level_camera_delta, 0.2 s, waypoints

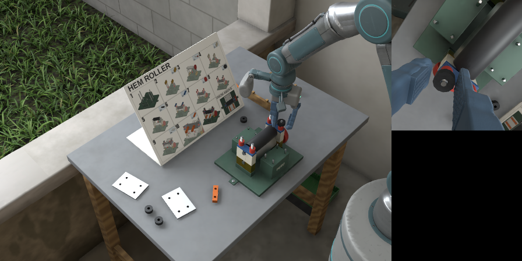R 229 1039 1047, 1 100 1, -92 0 39, 32. Base. Camera 1189, -2 72 70, 100 3 0

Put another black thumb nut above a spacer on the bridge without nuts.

R499477503500496500500 B500500500
